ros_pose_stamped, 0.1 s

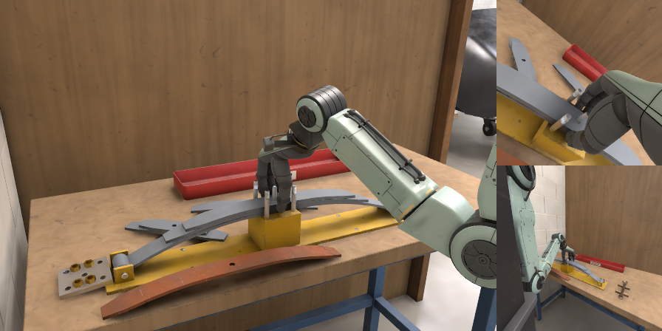R 535 -96 108, 3 -1 -100, 85 -53 3, 40, tips 19 27 148, 27 86 150, 5 86 150, -16 103 145. Base. Camera 85 653 516, 53 -77 -35, -82 -57 0
pose: {position: {x: 0.5349, y: -0.0958, z: 0.1081}, orientation: {x: 0.873, y: 0.487, z: 0.010, w: 0.011}}
gripper: {position: 0.0396}
thumb: {thumb_x: 0.0193, thumb_y: 0.0273, thumb_z: 0.1483}
index: {index_x: 0.0273, index_y: 0.0857, index_z: 0.1501}
middle: {middle_x: 0.0050, middle_y: 0.0863, middle_z: 0.1502}
ring: {ring_x: -0.0163, ring_y: 0.1027, ring_z: 0.1455}
base: {forward: 0.0000, left: 0.0000, turn_left: 0.000}

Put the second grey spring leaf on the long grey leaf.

pose: {position: {x: 0.5346, y: -0.0958, z: 0.1064}, orientation: {x: 0.873, y: 0.487, z: 0.009, w: 0.010}}
gripper: {position: 0.0406}
thumb: {thumb_x: 0.0194, thumb_y: 0.0266, thumb_z: 0.1482}
index: {index_x: 0.0272, index_y: 0.0867, index_z: 0.1501}
middle: {middle_x: 0.0050, middle_y: 0.0871, middle_z: 0.1500}
ring: {ring_x: -0.0162, ring_y: 0.1037, ring_z: 0.1454}
base: {forward: 0.0001, left: 0.0000, turn_left: 0.000}
